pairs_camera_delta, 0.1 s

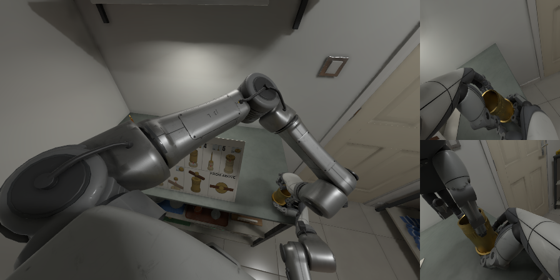R 330 275 656, -46 -16 87, 84 -39 38, 37, tips 13 14 134, 17 87 135, 7 48 68, -11 46 60. L 326 223 607, 1 68 73, -1 73 -68, 60, tips 12 -13 134, 26 -89 136, 6 -88 136, -11 -44 71. Base. Head 32 47. Camera 684, 0 -68 -73

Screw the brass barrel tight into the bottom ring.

R: position x=+1 y=+2 z=+1 rotation rx=+0.1 ry=+0.4 rz=-0.5 grip=-15 thumb thumb_x=+1 thumb_y=+27 thumb_z=-5 index index_x=+3 index_y=-28 index_z=-6 middle middle_x=+0 middle_y=+0 middle_z=+0 ring ring_x=+0 ring_y=+0 ring_z=+0 | L: position x=+1 y=+1 z=+0 rotation rx=+0.3 ry=-19.2 rz=-20.0 grip=+1 thumb thumb_x=+0 thumb_y=+1 thumb_z=+0 index index_x=+0 index_y=+0 index_z=+0 middle middle_x=+1 middle_y=+0 middle_z=+0 ring ring_x=+0 ring_y=+0 ring_z=+0 | base forward=+0 left=+0 turn_left=+0.0
